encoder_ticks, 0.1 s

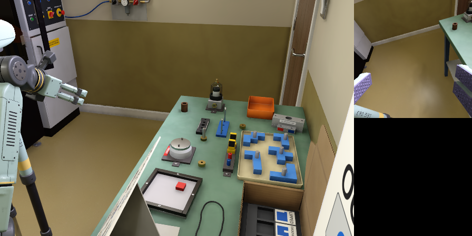R joints 32 72 -24 141 -49 84 24, 363 199 259, -33 79 -52, 94 22 -26, 120. Torso joints 600. Base. Camera 1105 -319 596, -49 74 -46, 84 54 -1
2410,2862,1773,3649,1495,3007,2322,120,600,0,0,2048

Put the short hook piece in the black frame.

2413,2865,1770,3644,1494,3005,2319,120,601,0,0,2048
